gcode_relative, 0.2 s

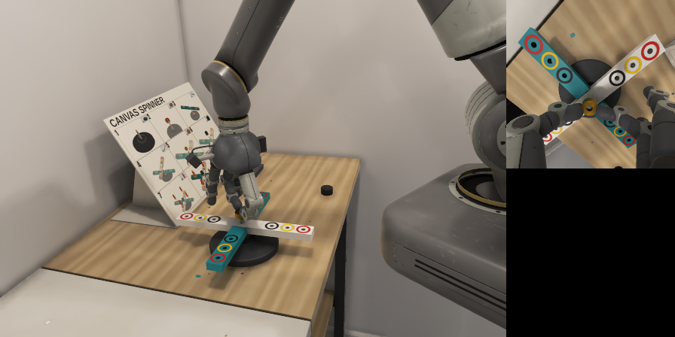R 485 173 89, 0 0 -100, 98 -20 0, 18, tips 0 -23 158, 30 96 176, 0 18 161, -30 95 176. Base. Camera -157 606 508, 74 -55 -39, -61 -79 -6

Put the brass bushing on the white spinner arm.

G91 G1 X-0.6 Y-0.6 Z-5.4 A0.0 B0.0 C0.0 S2.9
